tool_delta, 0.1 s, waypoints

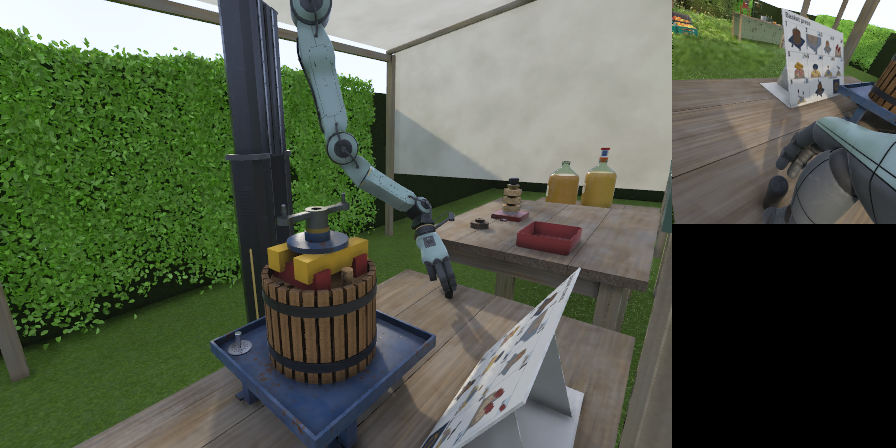R 347 463 967, 32 95 -6, -19 0 -98, 50, tips 20 22 148, 31 91 150, 8 91 150, -13 49 80. Base. Camera 519, -1 26 97, 100 3 0

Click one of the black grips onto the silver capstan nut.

R502500507500500500492t500504500i500495500m500495500r500500501 B499500500
